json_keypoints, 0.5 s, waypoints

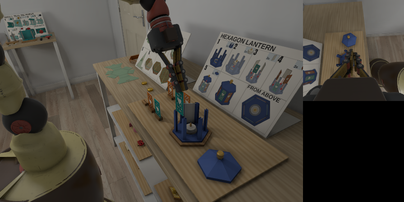R 465 -269 218, -5 -53 -85, -99 11 -1, 1. Camera 131 -685 496, 42 75 -52, 85 -53 -8
{"arm": {"points": [471.6, -205.4, 319.3, 475.4, -269.8, 217.6, 454.8, -267.4, 217.5]}}

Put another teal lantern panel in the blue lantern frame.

{"arm": {"points": [473.9, -206.5, 283.9, 475.0, -270.8, 182.1, 455.1, -268.1, 182.2]}}
